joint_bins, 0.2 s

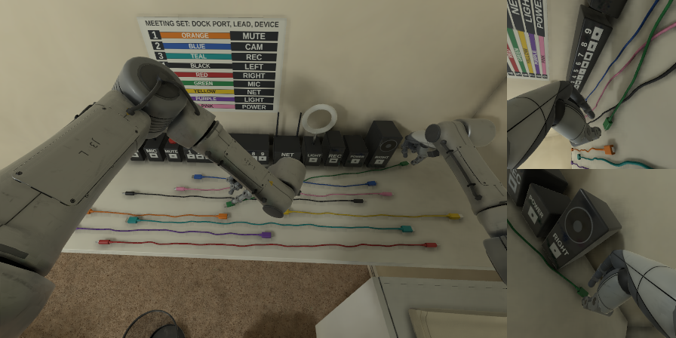R joints 32 47 -10 70 49 -60 -20, 729 -579 49, 6 -20 -98, 96 28 0, 11, tips 15 32 134, 17 70 135, 7 47 80, -11 43 71. L joints 93 13 -117 99 72 -98 115, 564 61 46, -21 61 -76, -94 -33 0, 9, tips 16 -32 134, 17 -69 135, 7 -47 80, -10 -43 72. Torso joints 883. Base. Head 0 47. Camera 136 -4 632, 68 0 -73, 0 -100 0

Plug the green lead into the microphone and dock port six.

133 124 125 114 129 135 122 28 127 123 129 127 131 129 128 128 130 128 128 129 128 128 128 128 128 128 128 24 128 128 128 128 128 128 128 128 128 128 128 128 128 128 128 128 128 128
